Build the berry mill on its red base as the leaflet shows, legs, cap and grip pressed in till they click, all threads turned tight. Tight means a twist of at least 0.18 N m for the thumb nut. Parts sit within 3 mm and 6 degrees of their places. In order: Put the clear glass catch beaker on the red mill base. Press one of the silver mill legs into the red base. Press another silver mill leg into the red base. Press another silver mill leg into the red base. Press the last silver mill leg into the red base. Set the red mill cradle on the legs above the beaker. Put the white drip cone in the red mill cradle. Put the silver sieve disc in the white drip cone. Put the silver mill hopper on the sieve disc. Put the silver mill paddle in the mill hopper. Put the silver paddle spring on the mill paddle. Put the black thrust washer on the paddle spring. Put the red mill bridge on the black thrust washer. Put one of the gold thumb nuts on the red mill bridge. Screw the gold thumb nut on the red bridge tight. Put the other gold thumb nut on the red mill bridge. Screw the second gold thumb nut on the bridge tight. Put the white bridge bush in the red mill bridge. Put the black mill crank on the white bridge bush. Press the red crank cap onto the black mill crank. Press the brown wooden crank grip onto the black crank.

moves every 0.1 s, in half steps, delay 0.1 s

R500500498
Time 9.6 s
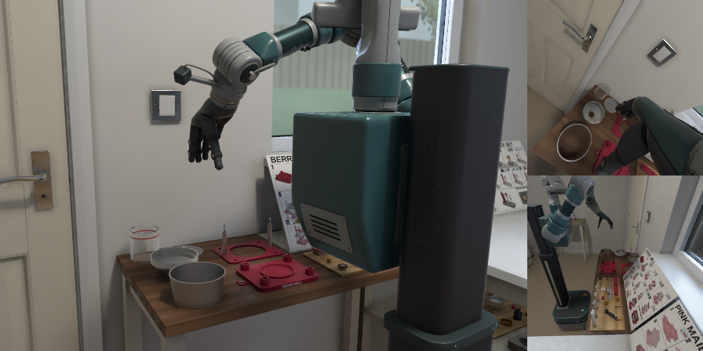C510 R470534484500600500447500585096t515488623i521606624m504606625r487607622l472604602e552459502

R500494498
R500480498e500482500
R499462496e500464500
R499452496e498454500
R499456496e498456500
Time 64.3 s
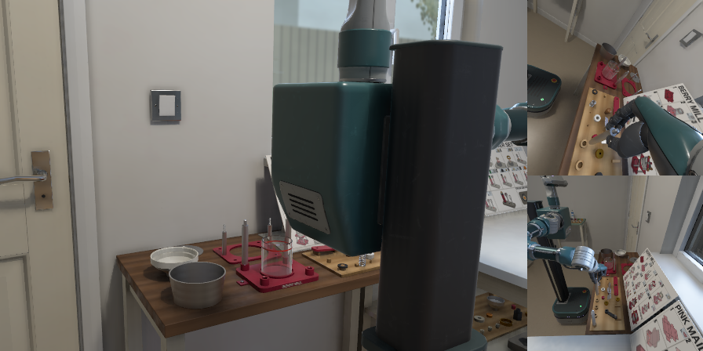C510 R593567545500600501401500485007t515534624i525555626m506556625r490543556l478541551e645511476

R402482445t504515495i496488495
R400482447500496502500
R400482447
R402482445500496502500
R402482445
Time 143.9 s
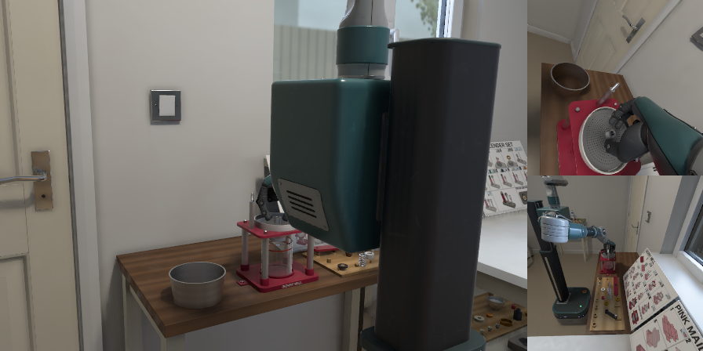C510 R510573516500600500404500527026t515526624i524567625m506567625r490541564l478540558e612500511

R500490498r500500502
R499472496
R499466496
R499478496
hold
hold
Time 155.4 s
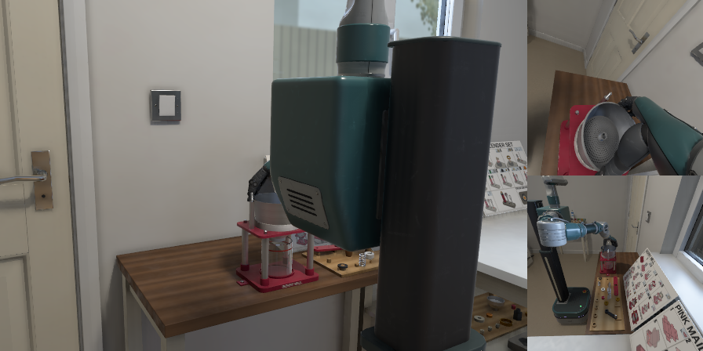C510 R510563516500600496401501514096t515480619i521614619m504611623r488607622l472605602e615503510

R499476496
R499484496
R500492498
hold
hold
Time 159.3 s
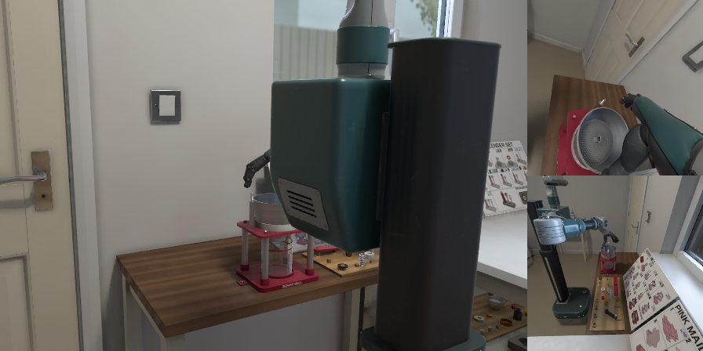C510 R510554516500600497401500515096t515471613i522623613m504623614r487624611l471620589e616501509

hold
hold
R499500496
hold
B499497500
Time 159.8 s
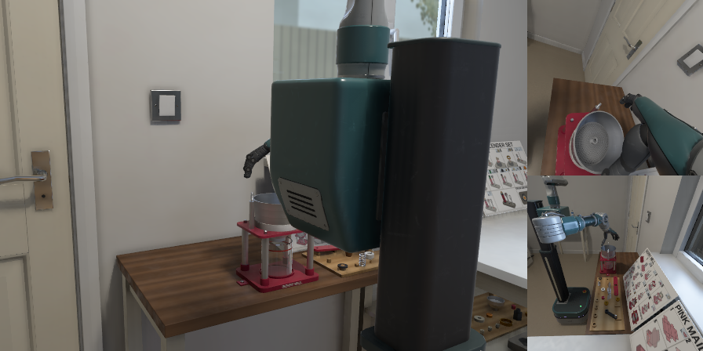C510 R510550516500600496401500515096t515471613i522623613m504623614r487624611l471620589e616499509

B494488500
B488476500
B481465500
B478458499
B477456499
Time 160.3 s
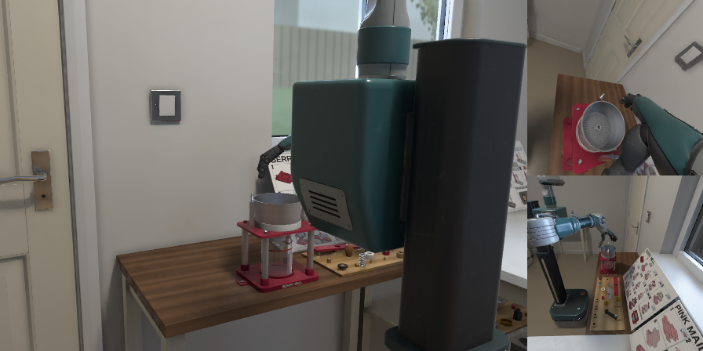C510 R521550517500600496401501515096t515471613i522623613m504623614r487624611l471620589e625499509

B480461499
B484470500
B491483500
hold
hold
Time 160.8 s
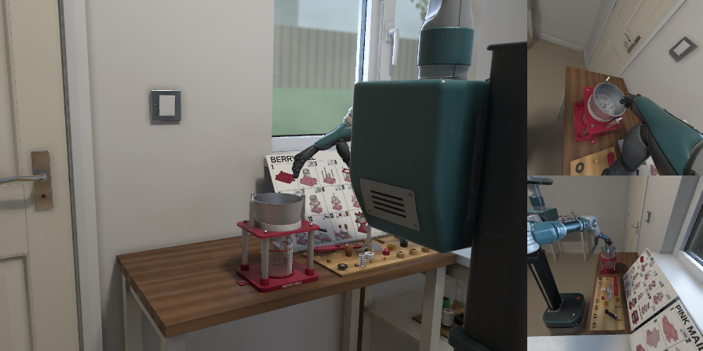C510 R540550517500600496401500515096t515471613i522623613m504623614r487624611l471620589e644499510

hold
hold
hold
hold
hold
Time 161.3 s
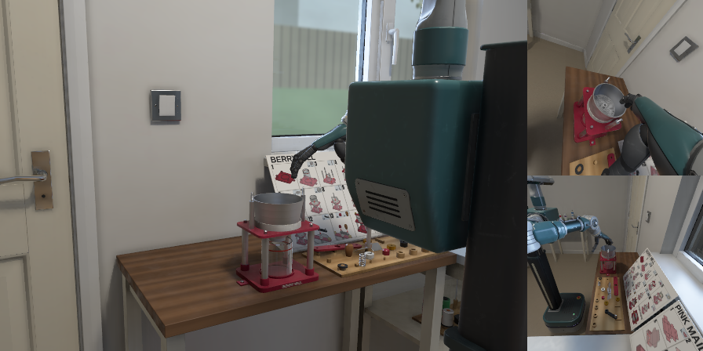C510 R539550517500600496401500515096t515471613i522623613m504623614r487624611l471620589e644499509

hold
hold
Rt500501501i500498502m500499501r500499500
Rt500505504i501493506m501495503r500480506l500496504
Rt500511507i502488508m502490507r500440499l502467516
Rt497515508i502487508m502486509r502425474l506430505
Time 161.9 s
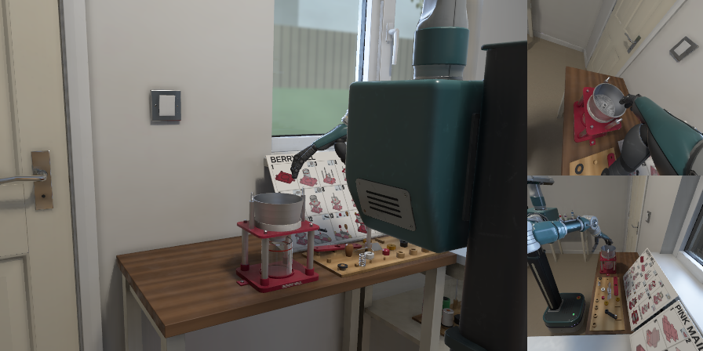C510 R539550517500600496401500515096t515472614i522621615m504622615r487620612l471619590e644499509

Rt500512506i501489506m502487508r503440451l508426471
Rt502507504i500493504l506454456
Rt502503502i500496502l502486465
Rl500499487
Rr500500498l501500496
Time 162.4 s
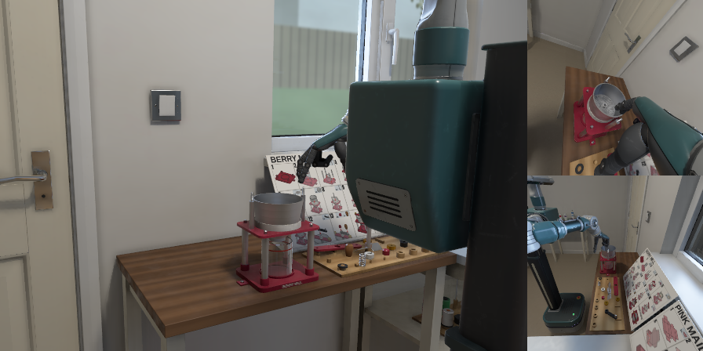C510 R539550517500600496401500515096t516487623i523606624m507606625r490541569l478539564e644499509

R502500500t499503501i500498501m500498500r500500498
R519510515t499508501i500493501m500492500
R538522534t500513501i500489501m500488500
R550530547502500500500t500512500i500488500m500488500
R553532550t500511500i500489500m500488500
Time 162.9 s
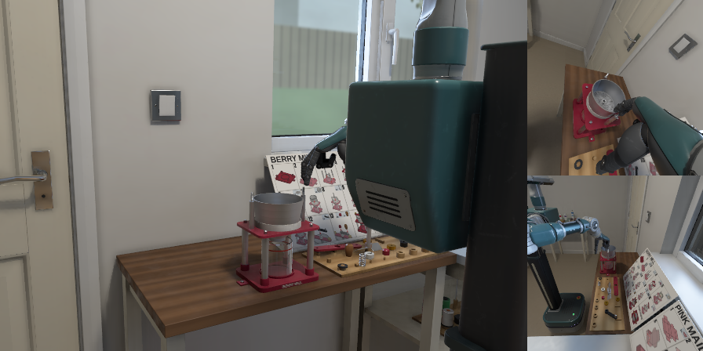C510 R542552521500600496401500515088t515496624i523598626m507599625r490540566l479539560e647501508

R550530549t500512500i500489500m500488500
R550530549502500500500t500514500i500488500m500488500
R550530549t500513500i500489500m500488500
R553530550t500511500i500489500m500488500
R550530549502500498500t500509500i500488500m500488500
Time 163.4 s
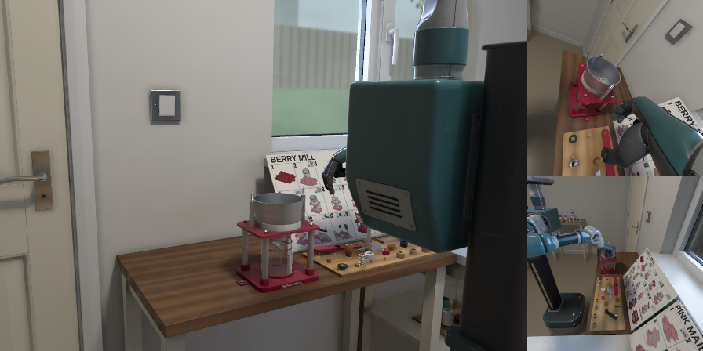C510 R555560534500600498401500515051t515515624i523580625m507580625r490540566l479539560e655507502

R550530549t500509500i500489500m500493500
R550530549504500499500t500504500i500494500m500495500e510506488
R553530550t500503500i500497500m500496500e512504488
R550530549t500500499i500498500m500498500
R550532547502502498500t501507499i500495499m500496499r500500499l500500499
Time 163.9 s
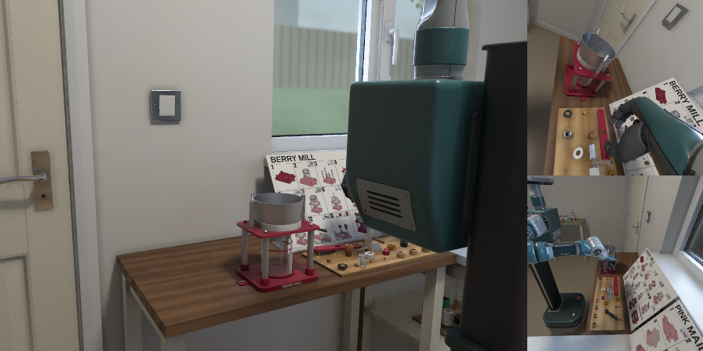C510 R569568547500600499401500515028t515525624i523567626m507568625r490540566l479539560e658509499

R540534538t500499500i500499500m500499500r501500500
R528536526t500505499i500498499m500497499r500500499
R512526510t499499500i500502500m500501500r500500501
R504510501
Rt500499501l500500501
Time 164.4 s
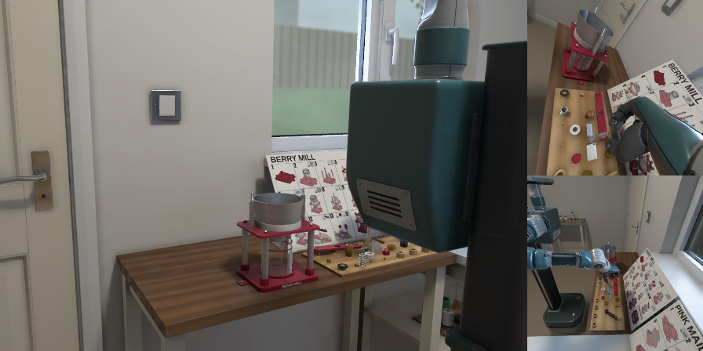C510 R578577556501600499401501516021t515529623i523564625m506565625r490540566l479539559e658511499

Rt500499501
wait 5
R497498496
hold
R497496496
hold
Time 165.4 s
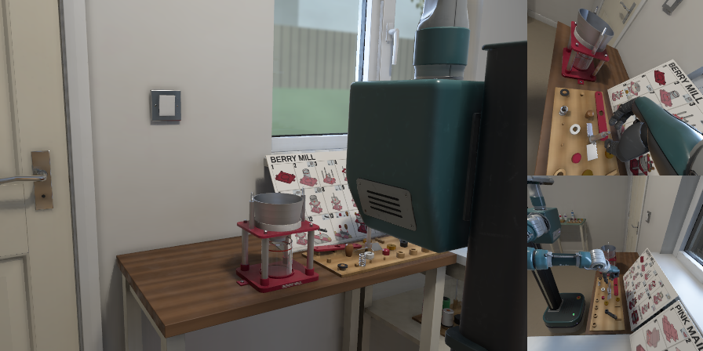C510 R578577556501600500401501516024t515527625i523566625m507566625r490540567l478539560e658511499

hold
hold
R495516497500498500500
R493532497500496500500
R493540497
R497538496
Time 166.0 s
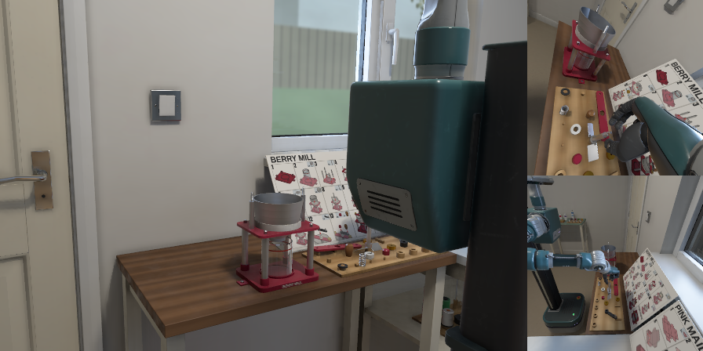C510 R577580556501600500401501514024t515527625i523566625m507566625r490540567l478539560e658512500

R499534496
R499530496
R500518498
hold
hold
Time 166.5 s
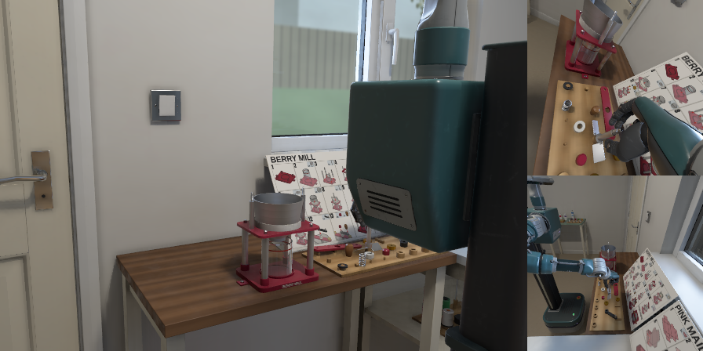C510 R577588556501600499401501514024t515527625i523566625m507566625r490540567l478539560e656514501

hold
Rt500506500i500496500m500496500
hold
Rm500496500
Rt500505500i500496500m500495500
Rt500505500i500496500
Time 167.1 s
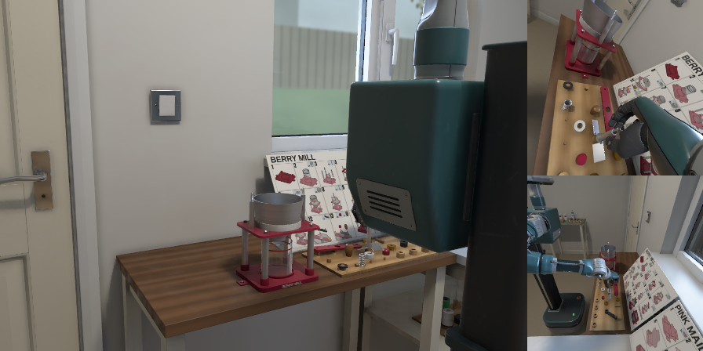C510 R577588556501600500401501514015t515532625i523562625m506562625r490540567l478539560e656514501

Rt500505500i500496500m500495500
Rt500505500i500496500m500495500
Rt500501500i500496500m500495500
Ri500495500m500501500
Rt500506498i500499500m500498499r500500499l500500499
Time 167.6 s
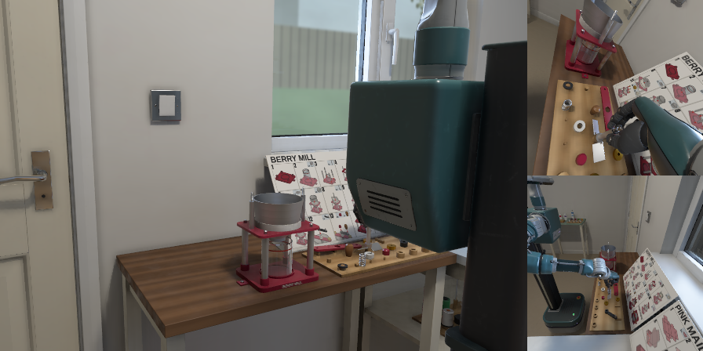C510 R577588556501600500401501514006t515536625i524557625m507557626r490540567l478539560e656514501

Rt501511497i500499499m499497498r500500498l501500498
Rt501513496i499498499m499494498r500500497l501500497
Rt501509497i499497498m499495498r500500497
Ri499496498r500500497l501500497
Ri499495498m500495498r500500497
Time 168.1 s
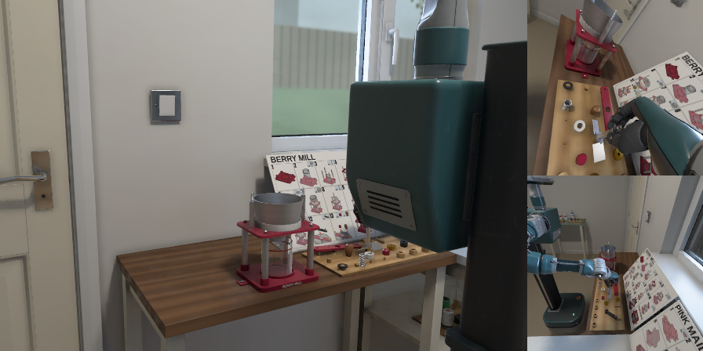C510 R577588556501600500401501514003t515539624i524557626m506557626r490540564l479539557e656514501

Rr500500497l500500498
Rr500500497l500500498
hold
R497484496t500508498r500501497l500501498
R497458496
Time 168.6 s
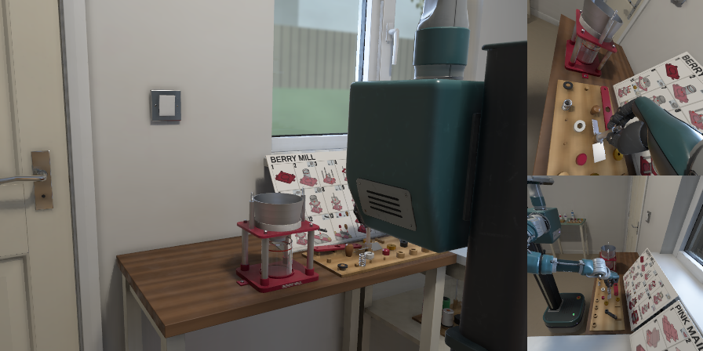C510 R577588556501600500401501514003t515539624i524557625m506556625r490540560l479539554e656514501

R500428498
R502406498r499501499l500501499
R497394494e508476489
R491390491t500510496i499495498r500501499l500501499e501472496
R477394485t500511496i498494498m500494497r500501499l500501499
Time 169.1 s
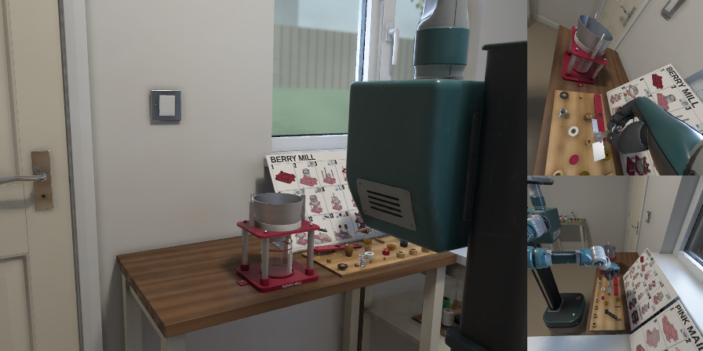C510 R577570556500600500401500514003t515539625i524557625m506556625r490541557l478541552e659511499

R461402474
R443414462r500501499
R428430455i499494498
R417444448
R410454445
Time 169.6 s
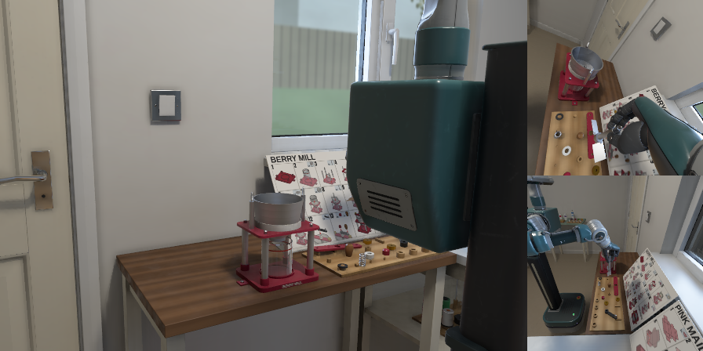C510 R566548549501600500401501514002t515539624i523557625m506556625r490543556l478542551e656505501

R410458443e460468529
R410458443500500502500e454466530
R412458443e450462528
R410460443e444462529
R410460443e438460528
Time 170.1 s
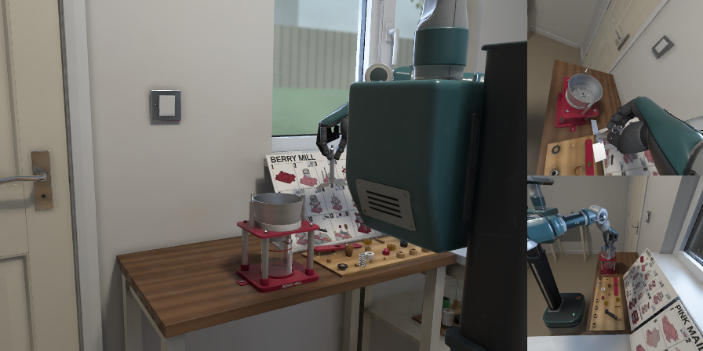C510 R544537536501600500401501514002t515539624i524557625m506556625r490543556l478542551e645497509

R410460441e433456525
R410462441
R410470441
R417500446
R430542456
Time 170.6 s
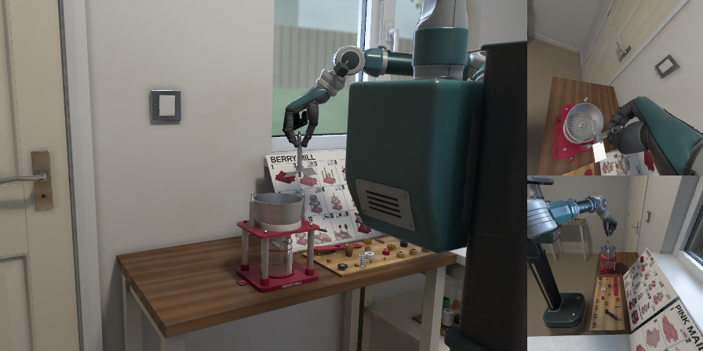C510 R521528522501600500401501514002t515539624i524557625m506556625r490543556l478542551e626485515

R453574469e458510517
R477588483e478522514
R495582493e496528511
R501568496e497528509
R499544496
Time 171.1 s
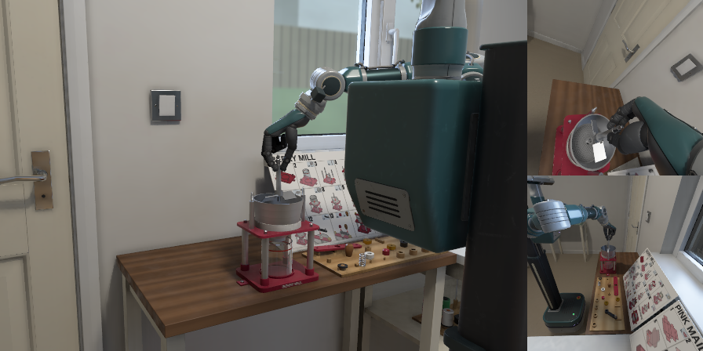C510 R511544516501600500401501514002t515539624i524557625m506556625r490543556l478542551e616488519

R497520496500500500500
hold
hold
hold
hold
hold
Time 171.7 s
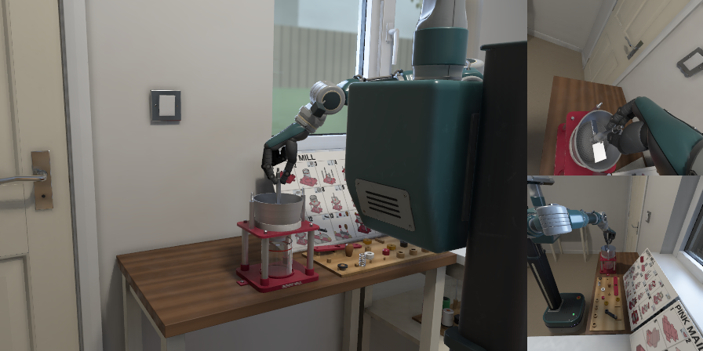C510 R511550516501600500401501514002t515539624i524557625m506556625r490543556l478542551e616490520

Ri498493497
hold
R499500496
hold
R499500496500502502500
R502504498503508506500
